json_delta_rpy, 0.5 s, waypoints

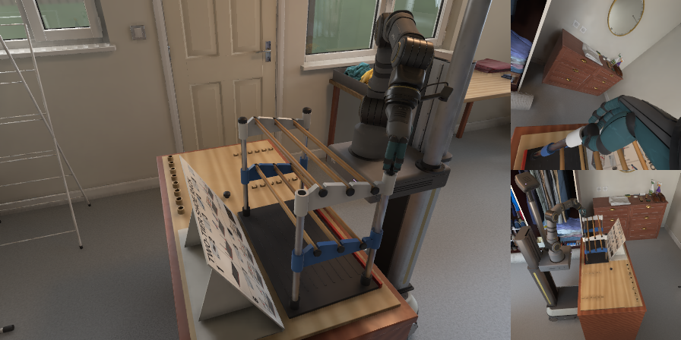R 325 407 371, -1 0 -100, 70 71 0, 18, tips 12 25 105, 20 55 103, 3 56 102. Base. Camera 759 866 704, -25 -82 -51, -95 31 -2

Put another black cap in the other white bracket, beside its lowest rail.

{"arm": {"position": {"x": 0.2, "y": -0.3, "z": -8.0}, "rotation": {"roll": 0.3, "pitch": -0.4, "yaw": 0.0}, "grip": 0.04, "thumb": {"thumb_x": 0.2, "thumb_y": 12.6, "thumb_z": -3.5}, "index": {"index_x": -1.5, "index_y": -4.5, "index_z": -1.1}, "middle": {"middle_x": -0.1, "middle_y": -6.5, "middle_z": -2.6}}, "base": {"forward": -0.1, "left": -0.1, "turn_left": 0.0}}
